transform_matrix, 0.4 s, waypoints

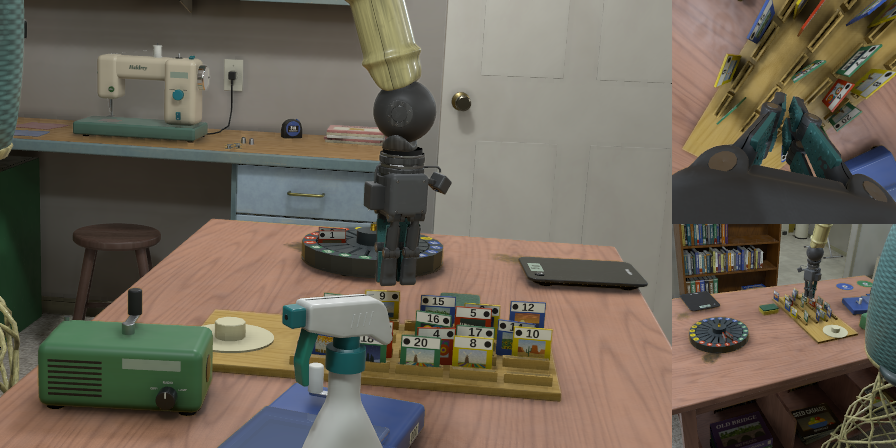R 655 -461 884, 0 0 -100, -11 -99 0, 8. Base. Camera -16 -1784 1271, 39 90 -21, 92 -39 4
matrix: 0.993 -0.114 0.003 0.655 -0.114 -0.993 0.002 -0.461 0.002 -0.003 -1.000 0.884; gripper: 0.008
base: 0.000 0.000 0.000

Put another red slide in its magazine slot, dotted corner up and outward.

matrix: 0.921 -0.390 0.007 0.643 -0.389 -0.921 -0.005 -0.517 0.008 0.002 -1.000 0.875; gripper: 0.009
